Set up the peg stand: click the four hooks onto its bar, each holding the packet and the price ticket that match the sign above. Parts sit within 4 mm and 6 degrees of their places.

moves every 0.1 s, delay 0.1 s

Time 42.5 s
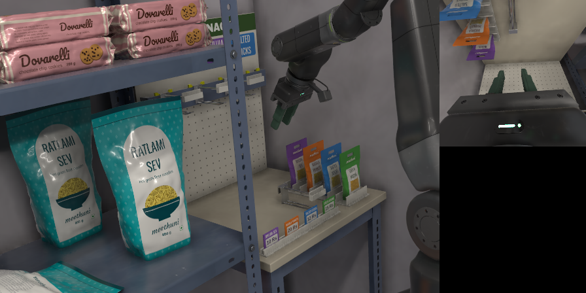C516 R534590580467586539429505430037e578496479

R511551486
R511550486501500500500
R509548489
R503540496501500499500
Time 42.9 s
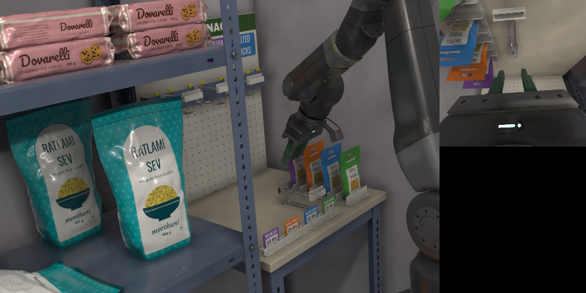C516 R538612574466585541429506430037e574498486

R498530503
R497516503
R499505501
R500499500
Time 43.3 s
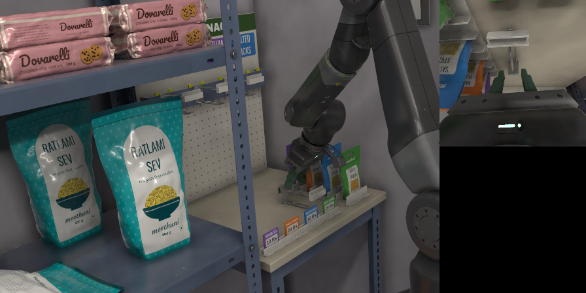C516 R538623575467585542429507430037e571501492

hold
hold
hold
R497509504
R494517508
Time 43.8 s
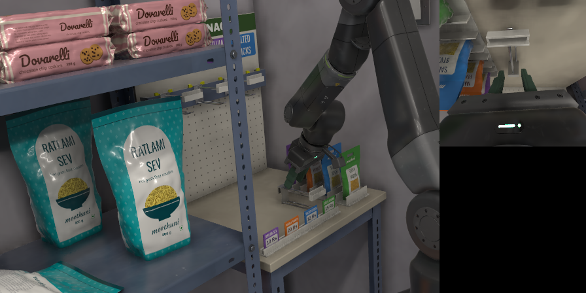C516 R538624576467585542429507430037e570502494

R493519509499500500500
R494515507
R497508503
R499502500
